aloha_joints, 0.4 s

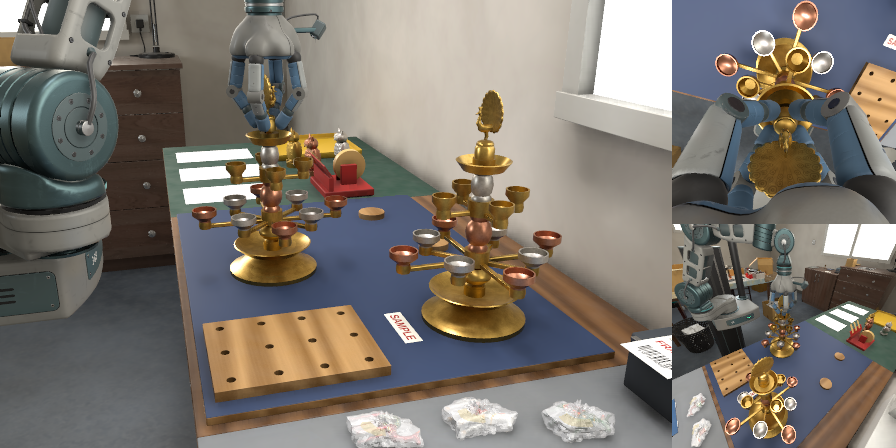R joints 55 -101 22 82 0 77 164, 445 165 276, 0 0 -100, -47 -88 0, 22, tips 0 -19 158, 20 0 158, 0 22 158, -20 0 157. Torso joints 584. Base. Camera 270 -872 460, 25 91 -33, 96 -27 0
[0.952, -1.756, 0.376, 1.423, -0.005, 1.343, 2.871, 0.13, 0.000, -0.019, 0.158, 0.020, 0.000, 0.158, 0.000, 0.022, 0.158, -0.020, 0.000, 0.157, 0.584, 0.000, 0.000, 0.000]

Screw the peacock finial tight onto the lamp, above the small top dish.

[0.952, -1.755, 0.378, 1.424, -0.005, 1.341, 2.887, 0.17, 0.000, -0.022, 0.158, 0.024, 0.000, 0.158, 0.000, 0.025, 0.158, -0.024, 0.000, 0.157, 0.584, 0.000, 0.000, 0.000]
